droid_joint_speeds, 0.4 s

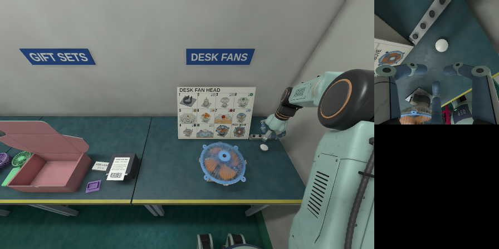R joints 23 33 88 4 52 141, 493 -213 128, -1 0 -100, -97 -23 1, 34, tips 0 -29 133, 20 12 133, -20 12 133. Torso joints 261. Base. Camera 52 210 708, 67 0 -74, 0 -100 0

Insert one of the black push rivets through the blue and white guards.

[-0.10, 0.49, -0.59, -0.03, 0.09, 0.65, 0.81, 0.000, 0.010, 0.001, -0.002, -0.001, -0.001, 0.000, 0.000, 0.000, 0.000, 0.000, 0.000, 0.000]
